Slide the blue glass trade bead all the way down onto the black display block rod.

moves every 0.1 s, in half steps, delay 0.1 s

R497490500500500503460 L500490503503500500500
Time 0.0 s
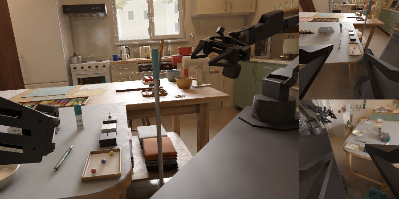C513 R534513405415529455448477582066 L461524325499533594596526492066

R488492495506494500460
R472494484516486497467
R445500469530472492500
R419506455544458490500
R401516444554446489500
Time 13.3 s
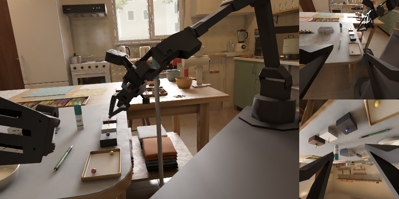C513 R472547407434572520480509402066 L461524325499533594596526492066

hold
hold
hold
hold
hold
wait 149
done
